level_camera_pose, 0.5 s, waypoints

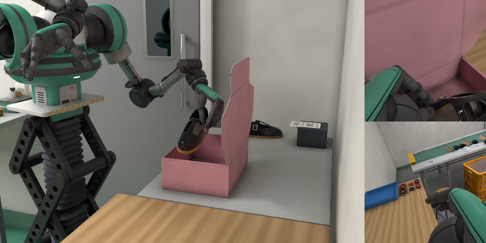R -253 112 846, 46 62 -63, -78 -5 -62, 96, tips 15 -12 123, 21 106 124, 4 106 125, -13 107 122, -28 104 102. L 74 363 1271, -20 91 -38, -89 -1 46, 0, tips 15 -39 124, 21 -52 126, 4 -51 125, -12 -48 121, -28 -49 109. Base. Camera 531, 0 27 96, 100 1 0
R437528461546562437422495438096t500500500i500500500m500500500r500500500l500500500 L518591568480591462411499546000t500500500i500500500m500500500r500500500l500500500 B500500500

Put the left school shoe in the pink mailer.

L517608567480589460412501547000t505473487i499519491m500505498r501502499
